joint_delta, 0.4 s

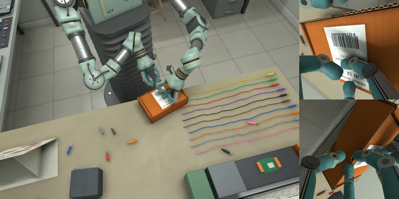R joints 54 13 -93 127 71 -149 159, 419 -3 78, 69 0 -72, 72 0 69, 17, tips 0 -16 147, 14 8 146, -14 8 146. L joints 54 21 -57 84 106 -94 8, 522 1 78, -5 -55 -84, -35 79 -50, 14, tips 0 -8 142, 16 -10 108, -16 -9 108. Torso joints 401. Base. Camera 944 -271 944, -45 20 -87, 51 86 -7

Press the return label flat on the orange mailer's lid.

R505506441451378628442501t500500500i500500500m500500500 L526498494500522482525501t500516509i500500500m500500500 B500500500
